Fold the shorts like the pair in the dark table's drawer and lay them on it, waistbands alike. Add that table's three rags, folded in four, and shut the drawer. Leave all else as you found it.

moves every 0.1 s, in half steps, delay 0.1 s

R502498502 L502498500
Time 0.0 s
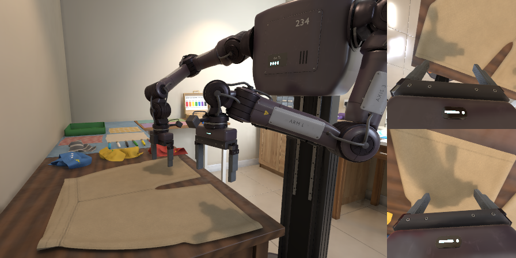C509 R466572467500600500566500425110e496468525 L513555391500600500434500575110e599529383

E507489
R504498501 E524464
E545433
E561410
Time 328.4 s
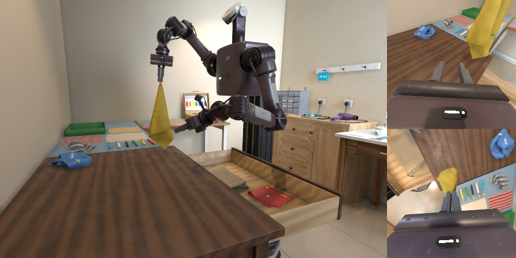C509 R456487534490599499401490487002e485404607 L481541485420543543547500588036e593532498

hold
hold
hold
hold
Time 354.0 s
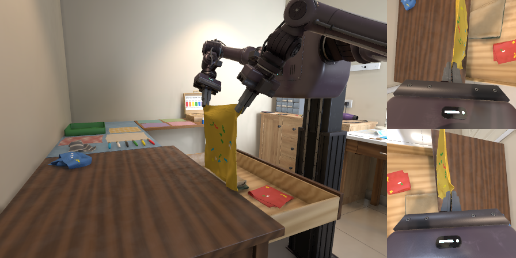C509 R510514468489584446413466464002e528439578 L533514415454584530587534536002e618483355

hold
hold
hold
hold
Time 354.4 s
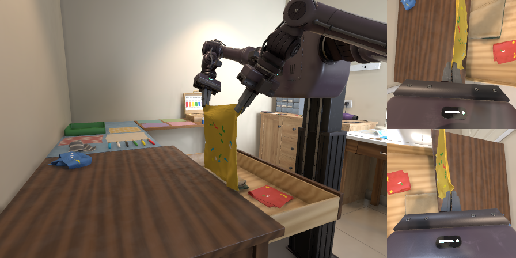C509 R510514468489584446413466464002e529439578 L533514415454584530587534536002e618483355

hold
hold
R507498505 L507498503
R511500509 L512500507e506490496
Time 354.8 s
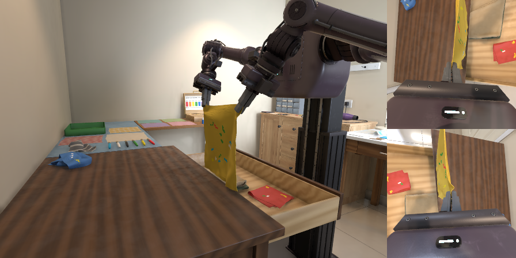C509 R511514468489584446413466464002e529440578 L533514416454584530587534536002e618483354

R517502511 L518502509e511482494
R521502513502500501500 L521502511498500499500e511486494
R522504515 L521504511e508488497
R518508514e504514510 L518508509e510490497
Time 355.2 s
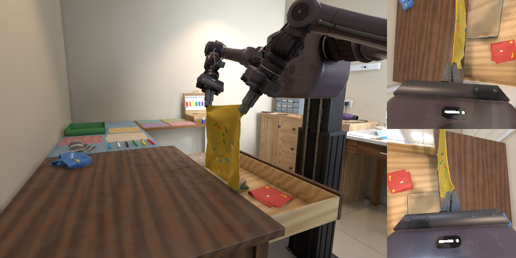C509 R515515471489584447413466464002e531441580 L537515418455584529587534536002e621480353

R513512510502500501500e500518506 L512510507e509492499
R509514506e496514500 L509512504498498499500e505492498
R505518504 L506516502e506490496
R503524503502500501500 L504524502e507492499
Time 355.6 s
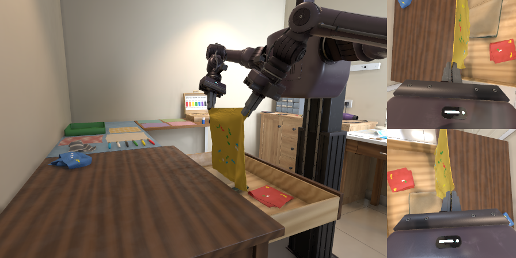C509 R516518472489584448413466464002e530444582 L539518419455585528587534537002e623477352

R501532503 L503532499e511496500
R502538501 L503538499498500499500
R502540501502502501500e486524492 L503538499
R499536502 L502538501498500499500
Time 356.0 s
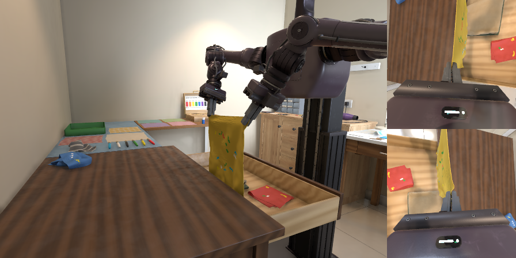C509 R516526472488585449413466464002e528448580 L539526418455585527587534536002e625478353

R494534500503500499500 L494536498
R487534495503500499500 L487534495499500497500
R474534489503500499500 L477532488500500496500
R465534486503500497500 L466532484500500496500
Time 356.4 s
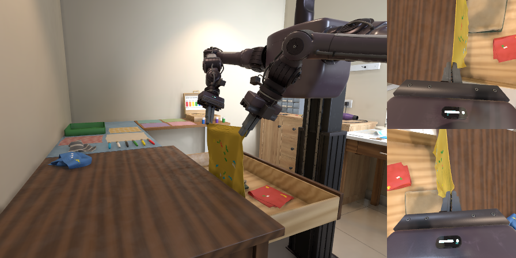C509 R512535470489586451413468463002e524450576 L534535417457586527588532536002e623482354

R457532483503502497500 L456532480500500496500
R452528480503502497500 L453530479500498496500
R452526480503500497500 L453526479500498496500
R453522483503500497500 L454522479500500496500
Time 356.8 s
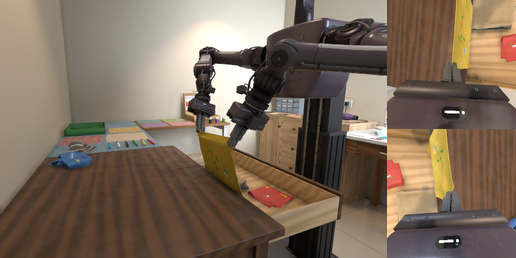C509 R502542466491588453412471463002e518451568 L524541412460588527588529537002e615486356

R455518484503502497500e478496459 L458518481500500496500
R457516483 L459514483499500497500
R459512483503500499500 L459514483499500497500
R459512483503500497500 L457512483500500496500
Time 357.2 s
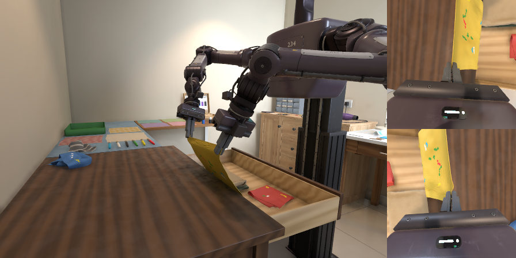C509 R491546462493589455411474463002e514450559 L513546407463589527589526537002e607489359

R457512483503500497500 L458510481500500496500
R457510483503500497500 L460510482500498496500
R459506483503500497500 L461508484500498496500
R463506485502500496500 L461504484502500496500
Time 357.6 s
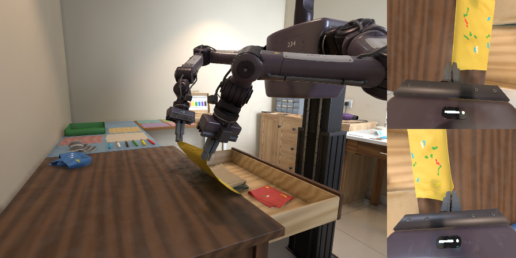C509 R481548458496590457410478462002e511451551 L504548403467590527590522538002e598489362

R465504486502502496500 L465502486502500496500
R467502486 L467502485
R469500487501500498500 L469502485499500497500
R470500488501500498500 L470500488502500496500
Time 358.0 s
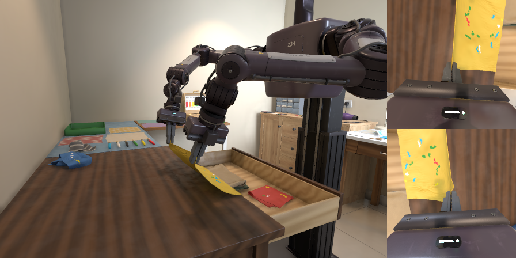C509 R473549454498591458409481462002e509453544 L496549400469591527591519538002e590488365

R471500491501500498500 L472500489
R476500490 L476498490501500498500
R483498493503500499500 L483498493
R489498495 L491498496
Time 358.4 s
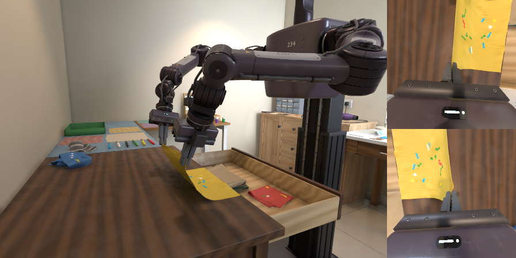C509 R468550452499591459409482462002e508453538 L491549398470591528591518538002e584486368

R496498498500500500500 L499498497
hold
L502498501
hold
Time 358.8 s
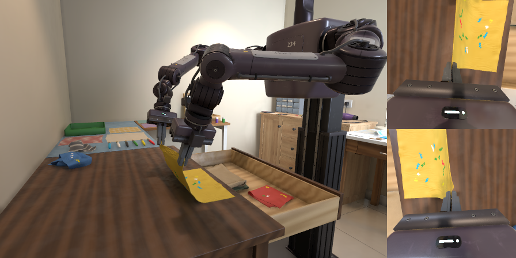C509 R467549452500591459409482462002e508453537 L490549398470591528591518538002e584486368

hold
hold
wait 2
R507500503 L507500503
R513502505498500504500 L514500503497500501500
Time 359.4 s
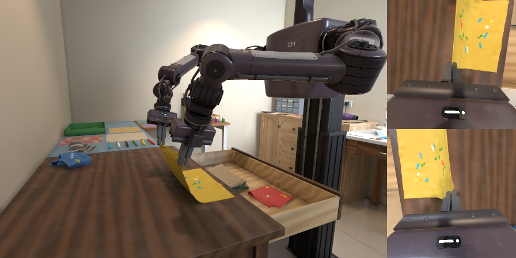C509 R468550452500591459409482462002e508454538 L490550398470591528591518538002e584486368

R521502506500500506500 L519502506497500503500
R527504509500500506500 L523506507496500505500
R530506510499500508500 L527508509495500507500
R532510511499500508500 L529508509495498507500
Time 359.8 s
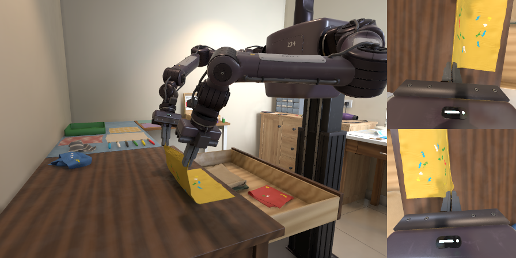C509 R473551454495591458410477462002e509454543 L495551399467591525590522537002e590489366

R532512511498502510500 L529510508494498510500
R534514512497502514500 L531514508495500513500
R536516512494500515500e505506524 L535516510495500513500
R536516512495500513500 L534518512493500512500
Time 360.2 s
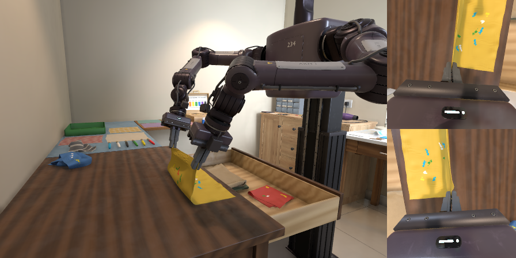C509 R480555456486589456413468464002e510455549 L501554401459589521587532537002e600492362

R534516512497500514500 L532520511492500514500
R534520512496500516500 L532520511492500514500
R533522514494502515500e505526524 L530520510493500512500
R530520512497502514500e507536525 L528520511493500512500
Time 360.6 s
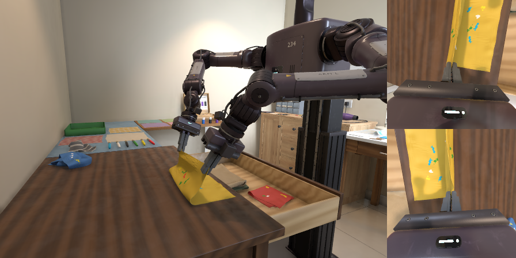C509 R488559459476585453416457465002e512458555 L508559403450585515584542535002e611493360

R528522511497502514500 L527522513492500514500
R527526513497502514500 L528524511492498514500
R528524511498500516500 L526524511492498514500
R526524511498500516500 L524524510490498513500
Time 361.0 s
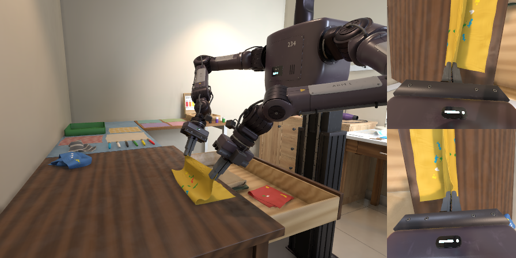C509 R493565461466581452422447467002e513464558 L514564406442581510578553533002e619495359

R522524509497502514500 L522524509491498511500
R521522511497502514500 L520522510493498512500
R520520510497502512500 L518520509494498510500
R519518508499502508500 L519518508494498509500
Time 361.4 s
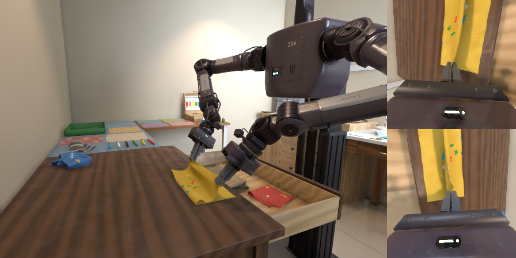C509 R498570463458576451427439469002e514469559 L518570408435576504573561531002e625496360

R517516507500502506500 L517516507495500507500
R517516507498502506500 L515516506496500505500
R517516507498500506500 L515516506497498503500
R512514507500500506500 L515514506496498505500
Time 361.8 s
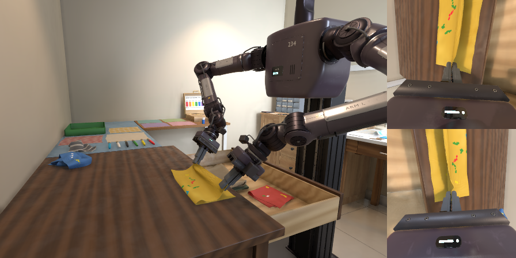C509 R501574464454573450429436471002e514473557 L521574409432574501571564530002e627497361

R510512506500502504500 L513512505496498505500
R511510505500502504500 L511510505497498503500
R507508503 L507508503
R504506502 L504504502497500501500
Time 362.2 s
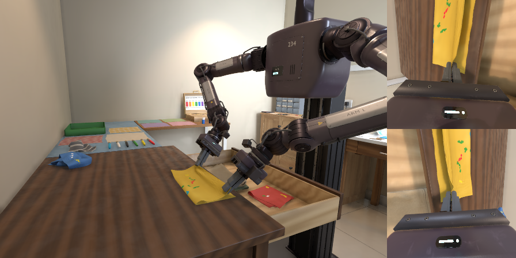C509 R503576465451572451431434471002e514475556 L523576410431572499569566529002e628499361

R502502501499500502500
L502500501499500502500
hold
hold
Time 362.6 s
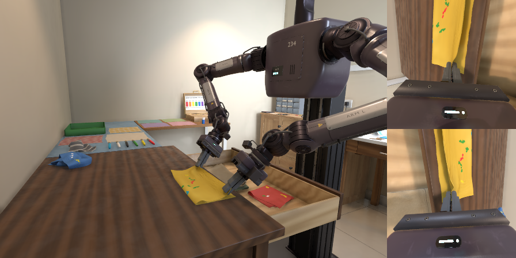C509 R503577465451572451432433471002e514475556 L524576410430572499568567528002e628499362

hold
R499498502500500500505 L500498500500500500510
R497496501500500500510 L498498499
R496496498 L496496498
R498494499500502500514 L496494498500500500514
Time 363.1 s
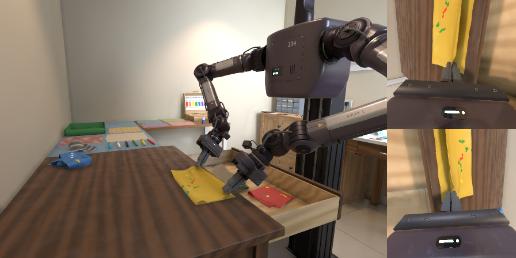C509 R503576465451572451431433471002e514475556 L523576410430572499569567528003e628499362

R500492500 L500490500e493494495
R503490503 L504488502
R509488506 L510488502
R513486510 L516486502
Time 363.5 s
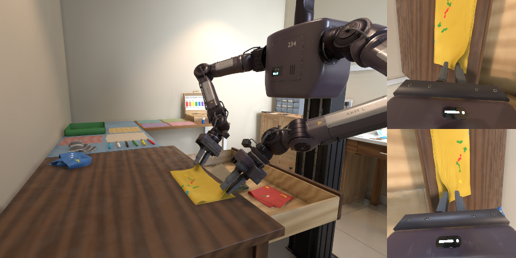C509 R503575465450572451431433472016e514474557 L523575409431572499569567528016e628497360

R516482515 L523482503
R519482516 L524482504
R518486514 L522486505
R514488512 L516488502
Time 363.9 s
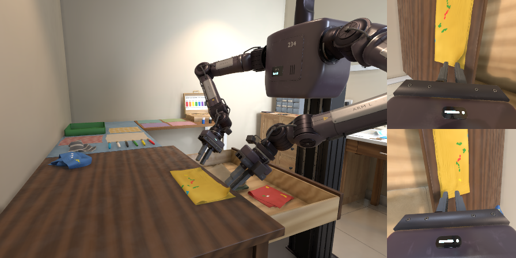C509 R506571468450572451431433472016e515472561 L528571410431572499569567528016e631494359

L510492502
hold
hold
hold
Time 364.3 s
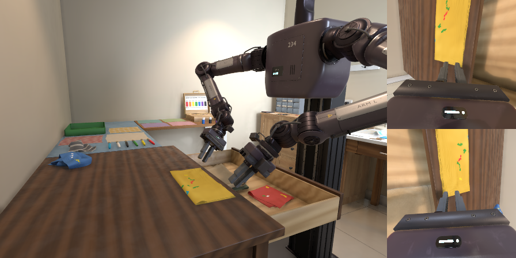C509 R507570469450572451431433472016e516472561 L529570410431572499569567528016e632494359

R501496498501504498500 L501498503502496501500
R497492497500510494503 L503494503504490500503
R493488495499514491500 L506492507507486499500
R490486494500520489505 L507492509509486499505
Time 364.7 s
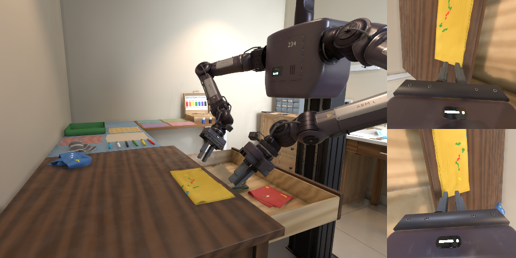C509 R506569468450574454427436476016e516472562 L530569411431572497567565535016e632494359

R489486491501522487500 L505492509511484500500
R487484488501524487500 L503490508512480498505
R487486488502526486500 L504490510512480498500
R489488489502526486504 L504492512512480498500
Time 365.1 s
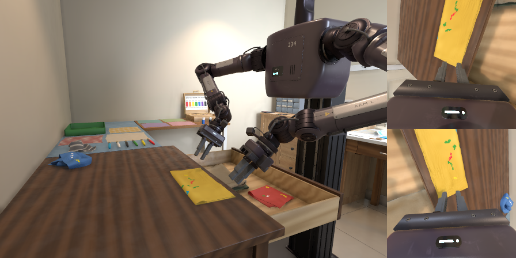C509 R503565465451580465417445493025e515475559 L531567413433574493561560552023e632496360

R490488487502524486500 L504492512511480500500
R490488487502524486500 L502492512509480499504
R490490487501526487500 L501494513510480497500
R490494487501526487505 L501496513512480498500
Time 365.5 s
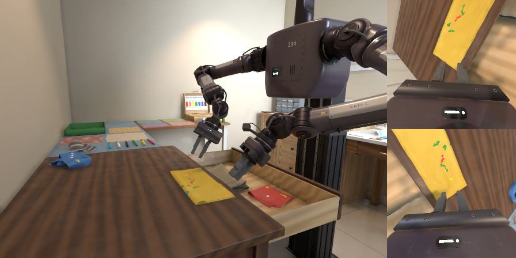C509 R500563462453584474412453507025e513479551 L530566415435575489553556564027e630500362

R490494487502526486500 L501496513512480498500
R493494486502526486500 L499496513512480498505
R493494484502524486500 L498496514511482500500
R493496484502524486504 L498498514511482500500
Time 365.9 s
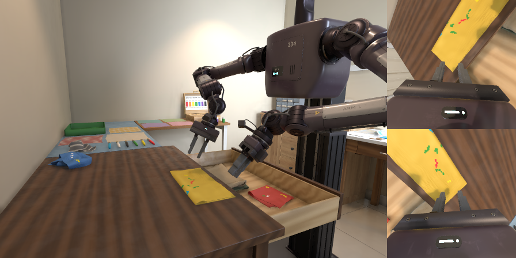C509 R498562459459590483410463524030e511481542 L530565418437577486543549576032e629504365

R492496484501526487500 L498498516512480498500
R492498484501526487500e494496457 L498500516512480498503
R494500483501524487500e492484456 L496500516512478498500
R495500481501524487500e493480454 L496500516512476498500
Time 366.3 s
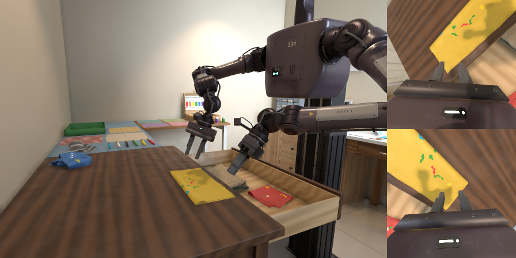C509 R496562455466594491413473541034e510480532 L529565421441579484531541586035e628510370

R493500480502524486500e495480455 L495500517513476499500
R493502480500524485503e497480454 L494502519513476499500
R496504479499524487500e499480454 L494502519514476497500
R496504479501524487505e502484453 L492502520514476497504
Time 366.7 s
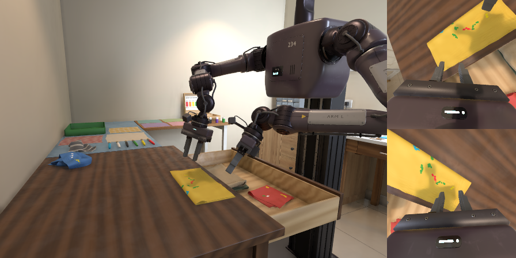C509 R495563449477597497421483559039e509475522 L527566425446582482512529595035e627517377

R496504477501524487500e504488452 L491504522513476499500
R495506476501524487500e506488453 L489504521513476499505
R495508474500526485500e508484449 L486504523513476499500
R497508475499526487500e510488450 L486506523513476499500
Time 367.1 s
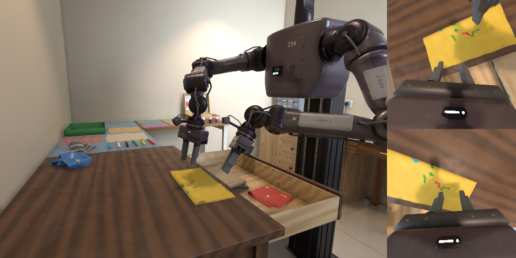C509 R493565443488599502433490573039e511472512 L524567430451585481494519598040e624523385

R498508473501524487500 L486504523513476499500
R497510471501524487503 L488506525513476499500
R499512471499524487500 L485506526513476499500
R500512474500524485504 L483506526513478499503
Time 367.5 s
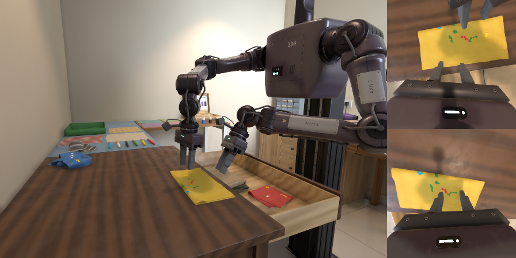C509 R492568437497600503445496584042e514474501 L521569434455587481478510597040e619527392

R500512474501522487500e531504439 L484506524512478498500
R500512474500520489500e535498436 L486508523512480498504
R500508478501516492500e539502442 L490506520509484499500
R502504486500512494500 L494504515507488499500
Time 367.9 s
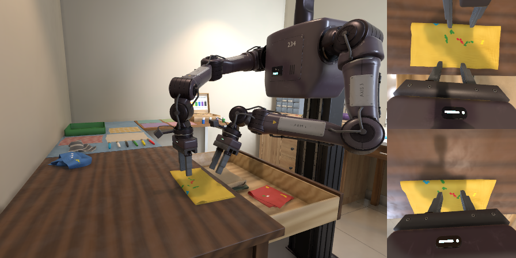C509 R492570431507600504459499591043e521474489 L517571439459589482463502593044e615529398

R500502494
hold
L499498502
hold
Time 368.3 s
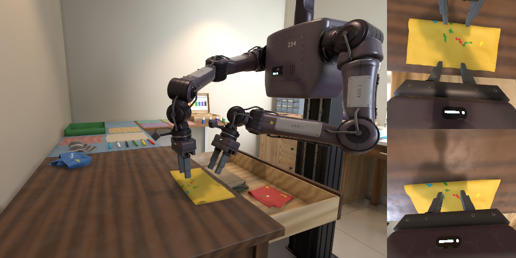C509 R492571430508600503461500592043e524475486 L517571439460590483461500592044e614530400

hold
hold
R505496504
R506496507
hold
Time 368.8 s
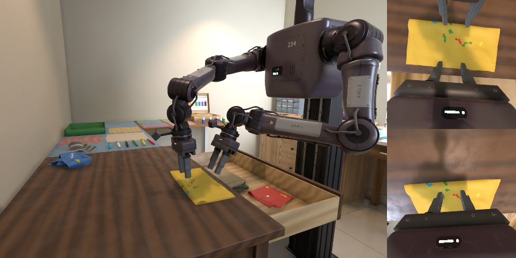C509 R492571430508600503461500592043e523475487 L517571439460590483461500592044e614530400

hold
hold
R503502503 L502502501499500502500
R503506503 L502506501
R503510503 L502512501498500504500
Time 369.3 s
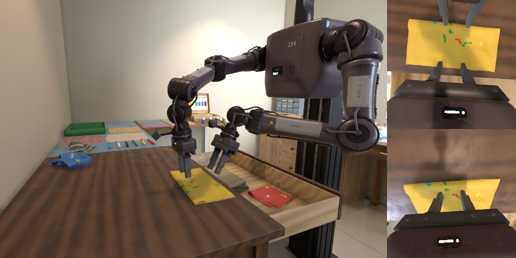C509 R492571430508600503461500592043e523475486 L517571439459590483461500592044e614529399

R503514503 L503514503
R503516503 L503516503498500504500
R503516503 L503516503498500506500
R504516506 L502516501498500506500
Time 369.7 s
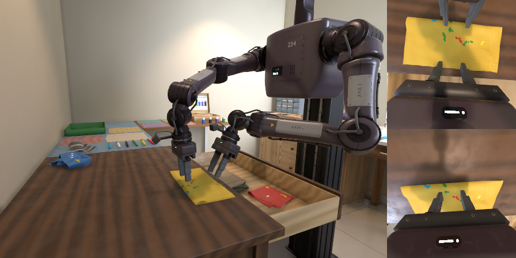C509 R492575430508600503461500592043e525478484 L517575440457588482461500592044e614528397

R505514504 L502516501498500504500
R503510503 L501512503498500504500
R503506503 L503506503
L501502503
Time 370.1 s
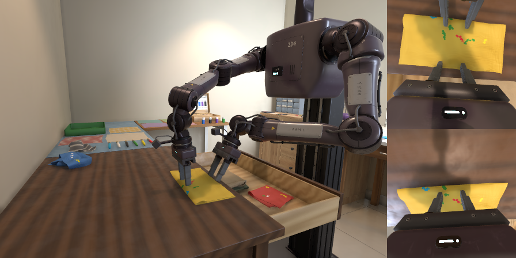C509 R492578430508600503461500592043e528480482 L517578440454587480461500592044e613527395

R505498504 L501500503
hold
hold
hold
R505500504 L502500501
